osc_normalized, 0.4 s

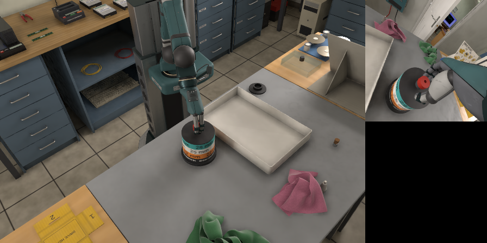R 583 -178 149, 0 0 -100, 94 -35 0, 48, tips 15 16 125, 21 79 125, 4 78 125. Base. Camera 1242 -551 930, -63 31 -71, 49 87 -7

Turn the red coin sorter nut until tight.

[-0.137, -0.078, -0.001, 0.001, -0.003, -0.061, 0.06, 0.000, 0.000, 0.000, -0.005, -0.011, -0.002, 0.000, 0.000, 0.000, 0.000, 0.000, 0.000]
